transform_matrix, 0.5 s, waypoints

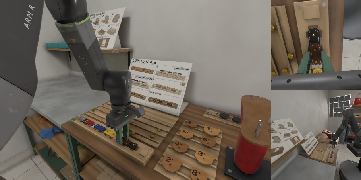R 436 -90 35, 0 0 -100, -89 46 0, 25. Base. Camera 42 -203 381, 93 15 -35, 15 -99 -1
matrix: -0.458 -0.889 0.001 0.436 -0.889 0.458 -0.001 -0.090 0.001 -0.001 -1.000 0.035; gripper: 0.025
base: 0.000 0.000 0.000

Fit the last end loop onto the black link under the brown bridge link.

matrix: -0.457 -0.889 0.001 0.437 -0.889 0.457 -0.001 -0.089 0.000 -0.001 -1.000 0.034; gripper: 0.040
